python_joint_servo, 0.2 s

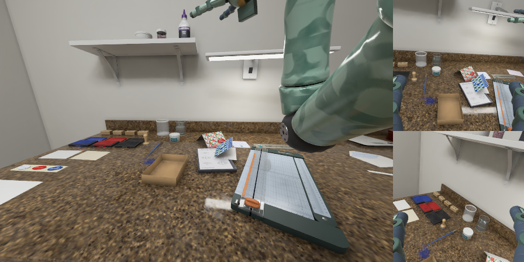R joints 32 45 35 141 53 -91 91, 344 -316 430, 100 2 -7, 3 -96 27, 83, tips 0 -50 96, 0 49 97. L joints 45 29 -28 142 -128 60 -64, 336 -18 363, 51 -85 -7, -85 -52 8, 83, tips 0 50 96, 0 -49 97. Torso joints 481. Camera 102 -63 258, 72 -64 -26, -66 -75 0
right.servo_j([0.552, 0.779, 0.606, 2.460, 0.932, -1.580, 1.592])
right.gripper.move(0.083)
right.move_thumb(0.000, -0.050, 0.096)
right.move_index(0.000, 0.049, 0.097)
left.servo_j([0.783, 0.513, -0.485, 2.487, -2.240, 1.048, -1.122])
left.gripper.move(0.083)
left.move_thumb(0.000, 0.050, 0.096)
left.move_index(0.000, -0.049, 0.097)
torso.move(0.481)

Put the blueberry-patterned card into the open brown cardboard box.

right.servo_j([0.524, 0.759, 0.637, 2.457, 0.938, -1.569, 1.561])
right.gripper.move(0.073)
right.move_thumb(0.000, -0.041, 0.096)
right.move_index(0.000, 0.037, 0.097)
left.servo_j([0.784, 0.512, -0.485, 2.488, -2.240, 1.049, -1.122])
